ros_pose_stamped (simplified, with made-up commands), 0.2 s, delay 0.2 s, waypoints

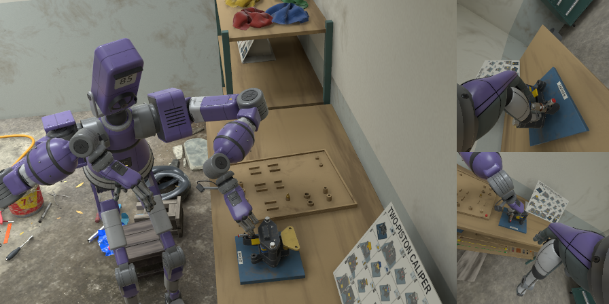R 481 -54 1090, 0 1 -100, 67 74 0, 96, tips 15 -12 123, 21 106 124, 4 106 125, -13 107 122. L 574 264 917, 11 39 -92, -99 16 -5, 12, tips 15 -27 125, 15 -66 126, 6 -44 73, -10 -40 65. Base. Camera 1690 -211 2014, -78 30 -55, 40 91 -7
right_pose: {position: {x: 0.4810, y: -0.0540, z: 1.0895}, orientation: {x: -0.361, y: -0.932, z: -0.003, w: 0.001}}
right_gripper: {position: 0.0960}
right_thumb: {thumb_x: 0.0150, thumb_y: -0.0120, thumb_z: 0.1231}
right_index: {index_x: 0.0211, index_y: 0.1056, index_z: 0.1242}
right_middle: {middle_x: 0.0040, middle_y: 0.1063, middle_z: 0.1253}
right_ring: {ring_x: -0.0125, ring_y: 0.1067, ring_z: 0.1216}
left_pose: {position: {x: 0.5739, y: 0.2641, z: 0.9169}, orientation: {x: -0.639, y: 0.741, z: 0.115, w: 0.170}}
left_gripper: {position: 0.0123}
left_thumb: {thumb_x: 0.0151, thumb_y: -0.0275, thumb_z: 0.1247}
left_index: {index_x: 0.0154, index_y: -0.0657, index_z: 0.1257}
left_middle: {middle_x: 0.0059, middle_y: -0.0438, middle_z: 0.0726}
left_ring: {ring_x: -0.0097, ring_y: -0.0401, ring_z: 0.0653}
base: {forward: 0.0000, left: 0.0000, turn_left: 0.000}

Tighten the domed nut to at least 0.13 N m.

right_pose: {position: {x: 0.4817, y: -0.0552, z: 1.0894}, orientation: {x: -0.361, y: -0.932, z: -0.003, w: 0.001}}
left_pose: {position: {x: 0.5744, y: 0.2641, z: 0.9164}, orientation: {x: -0.812, y: 0.544, z: 0.160, w: 0.135}}
left_gripper: {position: 0.0129}
left_thumb: {thumb_x: 0.0144, thumb_y: -0.0272, thumb_z: 0.1247}
left_index: {index_x: 0.0149, index_y: -0.0657, index_z: 0.1256}
left_middle: {middle_x: 0.0060, middle_y: -0.0439, middle_z: 0.0740}
left_ring: {ring_x: -0.0098, ring_y: -0.0402, ring_z: 0.0655}
base: {forward: 0.0002, left: -0.0003, turn_left: 0.000}
